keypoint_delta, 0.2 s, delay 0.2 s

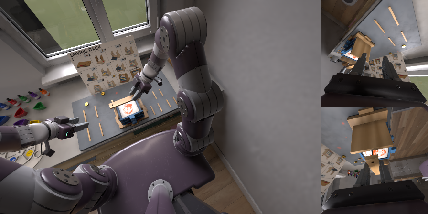R -145 569 368, -58 77 -27, 43 0 -90, 29. L -371 554 208, 23 82 52, -91 -1 41, 46. Base. Camera 782, 0 88 47, 100 0 0

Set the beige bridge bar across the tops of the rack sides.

R499509499505502492497502510
